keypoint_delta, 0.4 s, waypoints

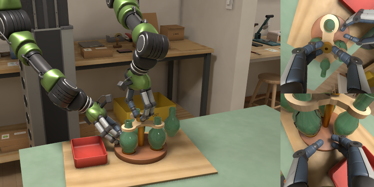R -66 516 955, 71 61 -35, -24 -25 -94, 20, tips 0 -19 146, 12 18 147, -12 18 146. L 3 425 936, 8 99 -8, -71 11 70, 20, tips 0 19 145, 12 -18 146, -12 -18 146. Base. Camera 561, 0 35 94, 100 -1 0

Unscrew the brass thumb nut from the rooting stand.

R500506501499504509495499492t500492502i500500500m500500500 L497500486509499489501503558t500486494i500512496m500510497 B500500500
